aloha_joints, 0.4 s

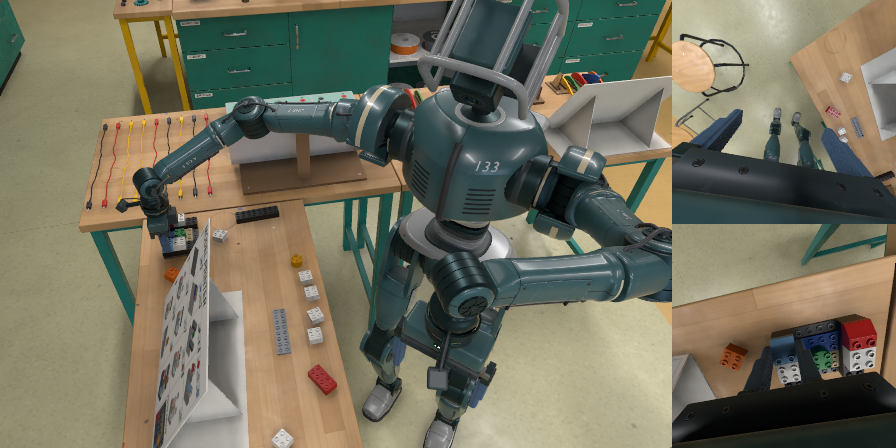R joints 51 77 -71 55 -86 70 20, 373 -660 45, 0 0 -100, -69 -72 0, 31. L joints 116 27 -101 73 -68 98 -135, 530 159 371, 0 0 -100, 0 -100 0, 110. Torso joints 490. Base. Camera 935 243 1044, -61 -39 -69, -55 84 1
[2.029, 0.479, -1.759, 1.269, -1.192, 1.719, -2.361, 1.00, 0.898, 1.341, -1.239, 0.957, -1.495, 1.220, 0.341, 0.28, 0.490, 0.000, 0.000, 0.000]

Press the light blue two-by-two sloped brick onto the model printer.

[2.029, 0.479, -1.759, 1.270, -1.193, 1.718, -2.361, 1.00, 0.897, 1.341, -1.239, 0.956, -1.495, 1.219, 0.349, 0.41, 0.490, 0.000, 0.000, 0.000]
